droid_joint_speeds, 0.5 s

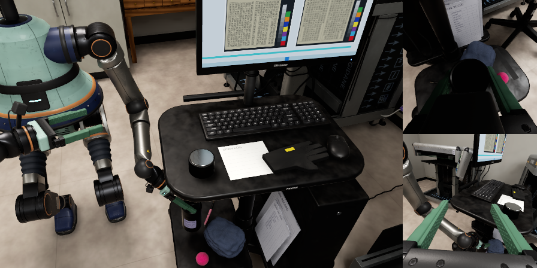R joints 99 12 -112 80 18 49 -106, 381 173 905, -41 90 -14, 91 41 -1, 80. L joints -5 18 -7 86 -34 -67 86, 401 450 478, 35 68 -64, 90 -43 2, 61. Torso joints 151. Camera 1083 261 1409, -73 23 -65, 29 96 1

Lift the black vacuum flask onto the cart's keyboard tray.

[0.00, 0.00, 0.00, 0.00, 0.00, 0.00, 0.00, 0.00, -0.23, 0.17, -0.25, 0.75, 0.18, -0.05, -0.50, 0.36, -0.002]
